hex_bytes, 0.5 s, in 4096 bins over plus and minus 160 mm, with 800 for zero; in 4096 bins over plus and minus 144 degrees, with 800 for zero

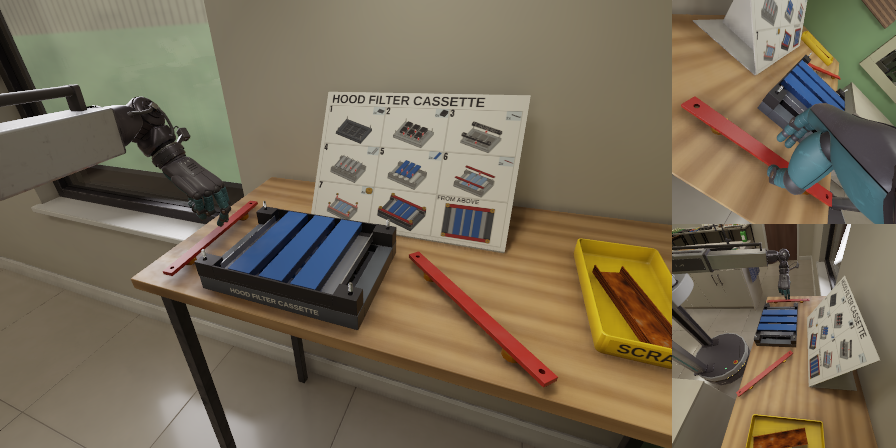R -289 365 689, -5 100 4, 93 6 -36, 36, tips 15 22 122, 24 73 123, 6 73 123, -9 31 78, -19 32 70. Base. Camera 425, -3 50 86, 100 6 0

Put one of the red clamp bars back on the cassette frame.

7F68279578008007F9A8D7FF82E7FF8017E78008007D1800800800800800800800800800800
